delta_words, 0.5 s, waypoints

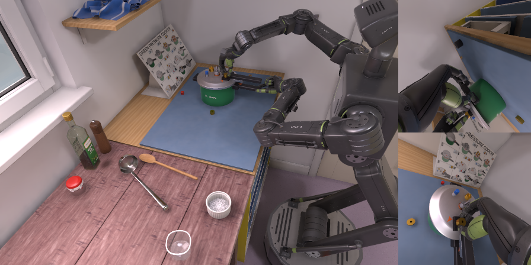R 87 690 1200, 1 100 -1, -58 1 81, 16, tips 15 31 124, 24 63 125, 6 61 125, -10 41 57, -21 41 52. L 247 762 1142, -89 30 34, -42 -27 -87, 23, tips 15 -27 124, 24 -64 125, 6 -67 125, -10 -43 56, -22 -42 51. Base. Camera 877, -5 67 74, 100 7 0

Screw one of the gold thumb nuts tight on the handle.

R away 1 cw 64 close 15t501514496i499495498m500495498r499502499l500500500 L right 2 near 1 tipaway 0 close 14t500488496i498503499m500510497r500500500l500500500 B500500500
